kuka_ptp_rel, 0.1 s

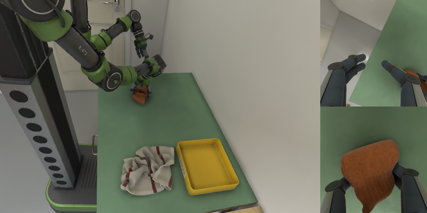R joints -50 24 56 31 -106 52, 346 177 867, 0 0 -100, 100 0 0, 40, tips 0 -32 146, 12 25 147, -12 26 147. L joints 48 -14 121 42 -105 80, 346 402 982, 17 12 -98, 50 -86 -2, 36, tips 0 27 145, 12 -26 147, -12 -26 146. Torso joints 768. Base. Camera 334 -711 1664, 11 71 -70, 99 -3 12

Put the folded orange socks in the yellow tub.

R: GRIP(30.2)
R: SET_thumb({thumb_x 0.0, thumb_y 1.7, thumb_z 0.0})
R: SET_index({index_x 0.0, index_y -1.3, index_z 0.0})
R: SET_middle({middle_x 0.0, middle_y -1.3, middle_z 0.0})
L: GRIP(35.7)
